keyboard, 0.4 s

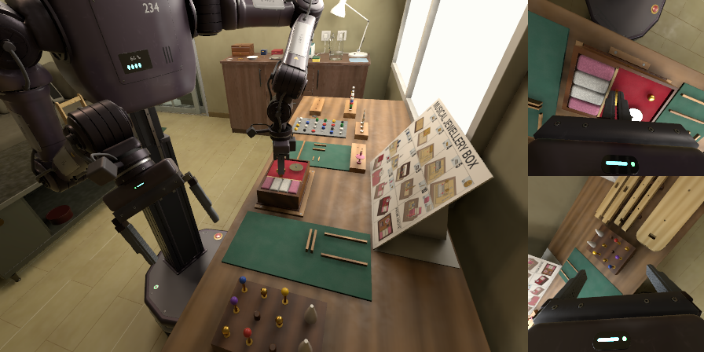R -155 320 278, 47 82 -32, -85 32 -43, 110. L 31 466 666, 0 100 0, 2 0 100, 3. Base. Camera 550, -3 59 81, 100 5 0

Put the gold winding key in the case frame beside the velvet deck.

L> f1 z34
